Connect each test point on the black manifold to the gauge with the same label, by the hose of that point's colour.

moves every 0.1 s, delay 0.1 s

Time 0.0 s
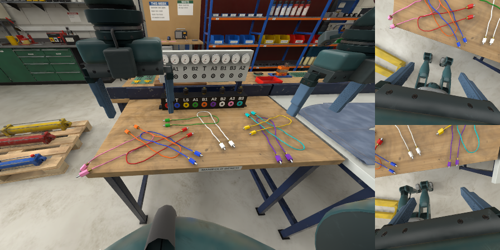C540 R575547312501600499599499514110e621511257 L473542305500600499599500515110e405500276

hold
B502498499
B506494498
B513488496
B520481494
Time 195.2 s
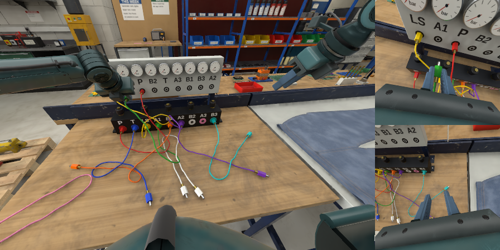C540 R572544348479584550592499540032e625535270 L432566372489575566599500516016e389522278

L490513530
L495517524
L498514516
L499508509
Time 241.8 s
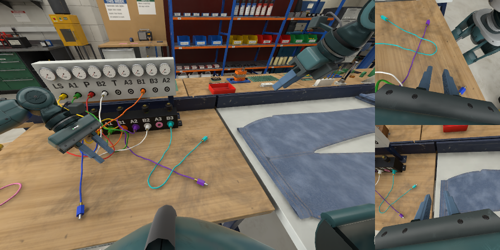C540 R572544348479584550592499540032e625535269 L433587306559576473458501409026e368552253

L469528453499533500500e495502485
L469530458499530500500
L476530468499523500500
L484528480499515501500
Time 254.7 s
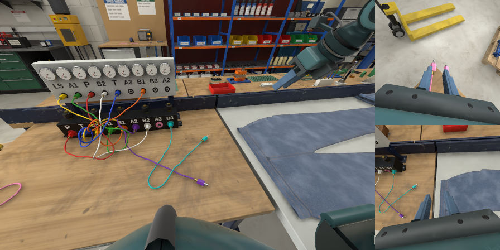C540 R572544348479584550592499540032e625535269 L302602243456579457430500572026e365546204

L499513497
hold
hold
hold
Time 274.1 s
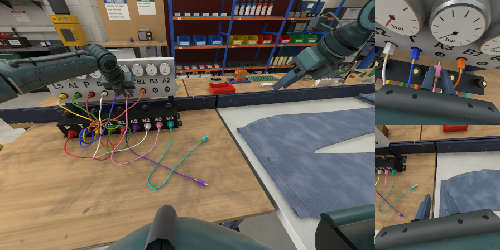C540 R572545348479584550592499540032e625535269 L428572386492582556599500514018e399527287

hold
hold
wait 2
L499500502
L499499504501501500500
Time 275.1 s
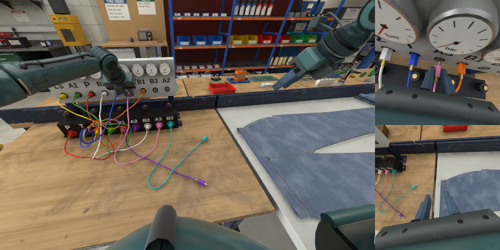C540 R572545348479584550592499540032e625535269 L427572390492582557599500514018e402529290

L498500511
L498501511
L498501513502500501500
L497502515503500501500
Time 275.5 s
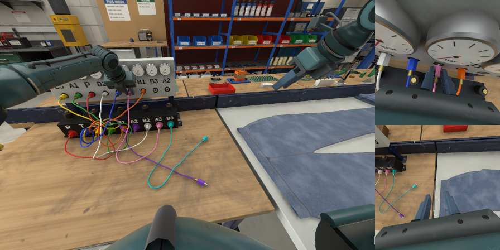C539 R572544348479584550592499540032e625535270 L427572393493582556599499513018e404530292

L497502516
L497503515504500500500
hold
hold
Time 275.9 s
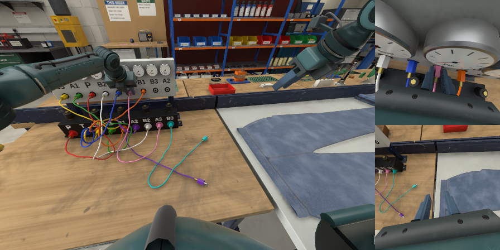C539 R572544348479584550592499540032e625535271 L426572395492582557599500514018e406531294

hold
L498502510503501500500
L499501505e497495499
L500501501502501500500e495495497
L500500497501501500500
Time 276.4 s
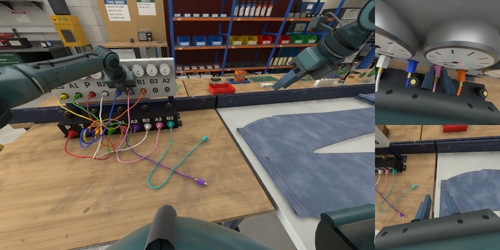C539 R572544348479584550592499540032e625535270 L426572394492582557599500514018e405530292

L501500497
L501500497500500500500
hold
hold
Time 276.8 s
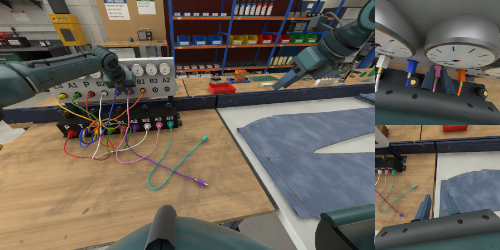C540 R572544348479584550592499540032e625535269 L426572393493581558599499514018e404529291

L501500496499500500514
hold
L500499498
hold
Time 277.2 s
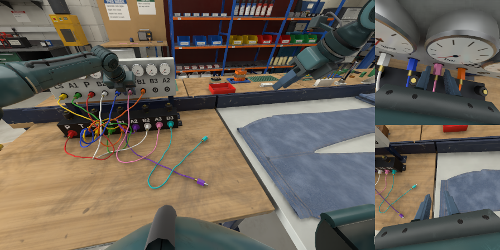C540 R572544348479584550592499540032e625535270 L427572392493582557599500514032e404529291

hold
hold
L501496497500500500494
L502491493
L505484487500501500500
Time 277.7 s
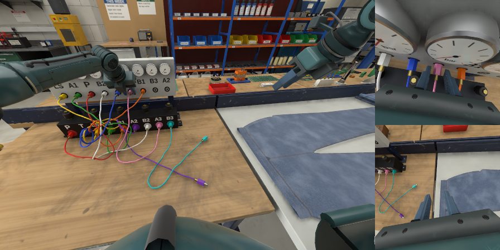C540 R572544348479584550592499540032e625535269 L427572392493582557599500514032e403529290

L512481482501503500500
L526485481501507500500
L540492482502511501500
L552500484503514501500e502496500
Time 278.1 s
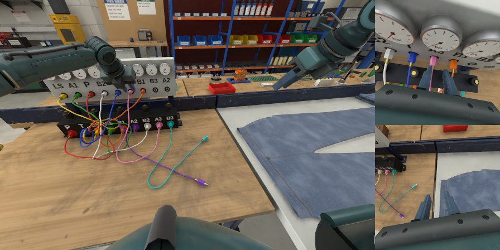C540 R572544348479584550592499540032e625535270 L432565386495581558600499509026e400525287

L559504484503516500500e506497503
L562506483503518499500e509498505
L562508482503518499500
L562511482503517499500
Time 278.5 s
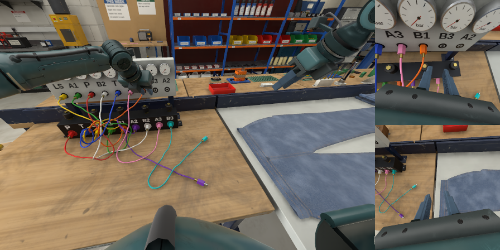C540 R572545348479584550592499540032e625535269 L455566379508578562599500487026e402524288

L561514482503516499500
L558520482503516499500e515509510
L554526482503515498500e517511511
L551531482503514498500e517515511
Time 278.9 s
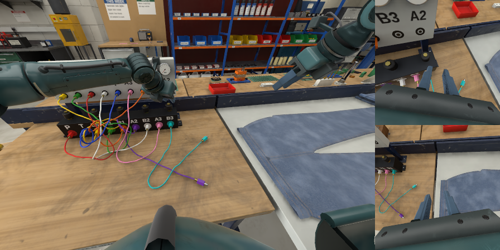C540 R572544348479584550592499540032e625535269 L481572372524575561593500463026e408526292

L550535482503514498500e519520512
L550537481502514498500e522521512
L548536482502513498500
L546536482502513498500
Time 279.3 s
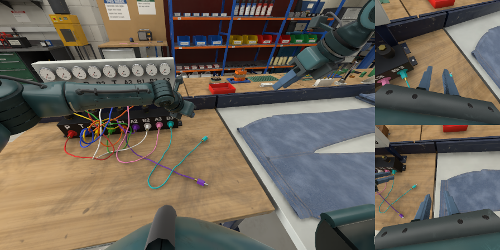C540 R572544348479584550592499540032e625535269 L502586364538572558584500446026e416534297

L540537484502511499500
L529535488501508499500
L518530492501505499500e513519503
L508521496e506512501
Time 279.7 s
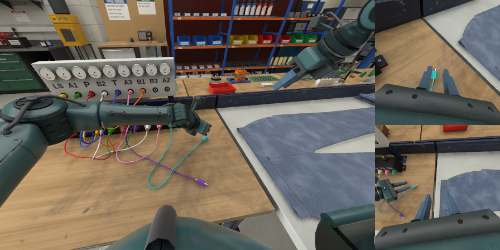C540 R572544348479584550592499540032e625535269 L519602357548570553574500433026e426546300

L502512499
L500505501
hold
L500500500
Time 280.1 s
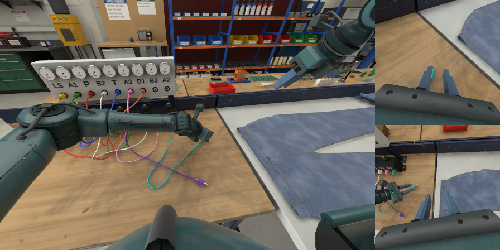C540 R572544348479584550592499540032e625535270 L521606357549569553573500432026e427547300

hold
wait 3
L498503502499500501500
L496507505497499502500
L495512506496498503500
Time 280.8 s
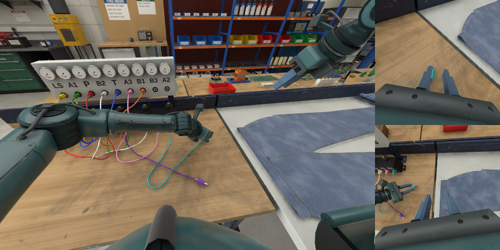C540 R572544348479584550592499540032e625535270 L520607357549570552573500432026e427547301

L494516506496497503500
L496518504
L498517502
L500512500
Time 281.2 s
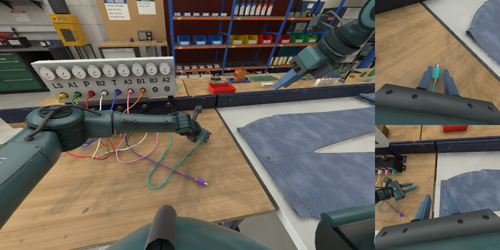C540 R572544348479584550592499540032e625535270 L518613359545574550575499434026e429549301

L500507500
hold
L500501500
hold
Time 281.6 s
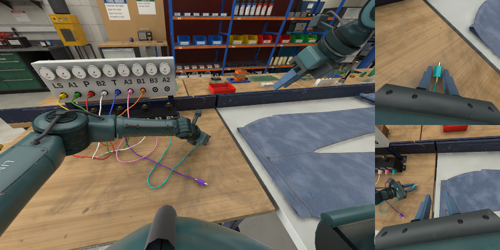C540 R572544348479584550592499540032e625535270 L518617359545574550575499434026e430552301

L500500500500500501474
hold
L500500500500500500500
hold
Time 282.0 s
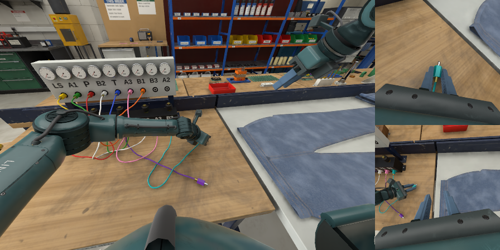C540 R572544348479584550592499540032e625535270 L518617359544574550575500434019e430552301

hold
hold
L500495500
L500488500e498489500
L500478500
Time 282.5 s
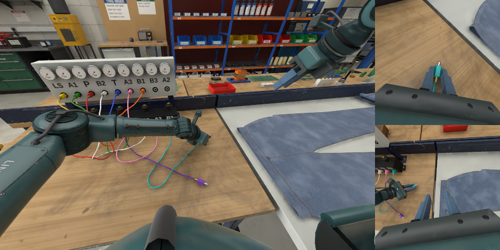C540 R572544348479584550592499540032e625535270 L518616359544574550575500434018e430551301

L498470500
L491464504500497500500
L483460507500493500500
L472458512500488500500e483472495
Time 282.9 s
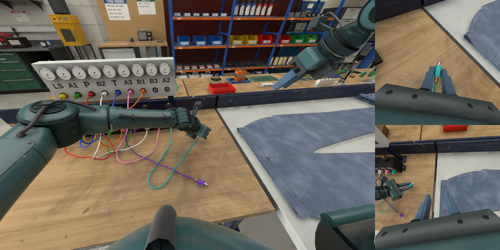C540 R572544348479584550592499540032e625535269 L517605360544574551576500435018e427545301

L464458515500484500500
L458457518500482500500
L456458518500481500500
L454459518500481500500e484475490
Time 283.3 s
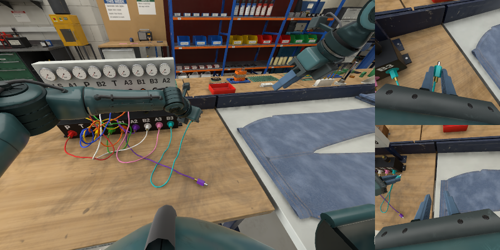C540 R572545348479584550592499540032e625535269 L503587366532574559588499452018e420534298

L453462517500480500500
L449467518500479501500
L446472519500478501500
L445478520500477500500e491488493
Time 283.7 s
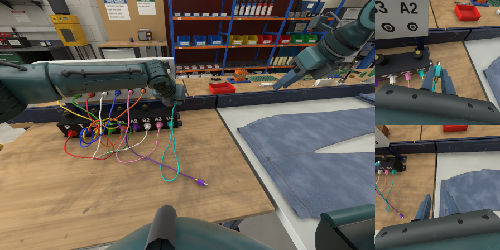C540 R572544348479584550592499540032e625535269 L483571373514574566598500479018e413525294

L448485520500478500500e495491495
L458495523501483500500e500497499
L470506525501488500500e506507505
L483515526500493500500e511512508
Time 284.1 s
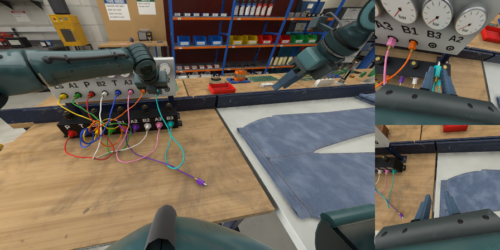C540 R572544348479584550592499540032e625535269 L460565383493574567599499511018e412523293

L492518523
L498514516
L499508509
L500503504
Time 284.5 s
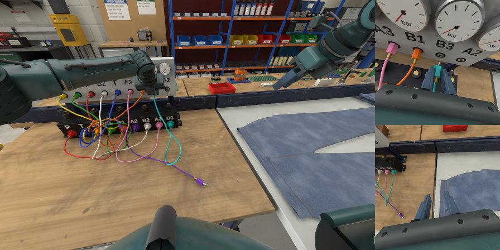C540 R572544348479584550592499540032e625535269 L457571390490574566599500515018e415527295

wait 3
L500500500
hold
hold
L500500502
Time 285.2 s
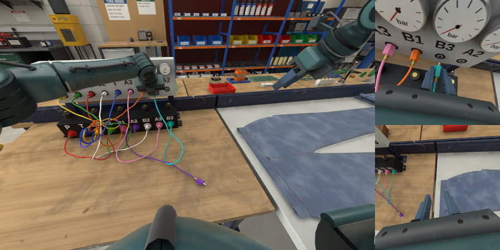C540 R572544348479584550592499540032e625535269 L457572392490574567599499515018e416528296

L499499504
L499499507501500501500
L499499509
L499500510
